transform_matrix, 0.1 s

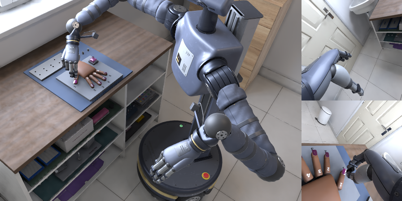R 567 -221 77, 11 18 -98, 27 94 21, 6, tips 15 36 125, 23 57 125, 6 57 126, -10 43 56, -22 42 51. L 351 458 232, 0 0 -100, -100 0 0, 96, tips 15 12 123, 21 -106 124, 4 -106 125, -13 -107 122, -28 -104 102. Base. Camera 622 866 1032, -27 -63 -73, -95 31 8
right matrix: -0.957 0.268 0.112 0.567 0.284 0.941 0.183 -0.221 -0.056 0.207 -0.977 0.077; gripper: 0.006; thumb: 0.015 0.036 0.125; index: 0.023 0.057 0.125; middle: 0.006 0.057 0.126; ring: -0.010 0.043 0.056; little: -0.022 0.042 0.051
left matrix: -0.001 -1.000 -0.001 0.351 -1.000 0.001 0.000 0.458 0.000 0.001 -1.000 0.232; gripper: 0.096; thumb: 0.015 0.012 0.123; index: 0.021 -0.106 0.124; middle: 0.004 -0.106 0.125; ring: -0.013 -0.107 0.122; little: -0.028 -0.104 0.102
base: 0.000 0.000 0.000

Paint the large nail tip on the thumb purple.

right matrix: -0.957 0.266 0.118 0.566 0.284 0.940 0.189 -0.222 -0.061 0.214 -0.975 0.075; gripper: 0.000; thumb: 0.016 0.045 0.121; index: 0.022 0.051 0.123; middle: 0.006 0.053 0.125; ring: -0.010 0.044 0.056; little: -0.021 0.041 0.051
left matrix: 0.000 -1.000 0.000 0.351 -1.000 0.000 -0.001 0.458 0.001 0.000 -1.000 0.232
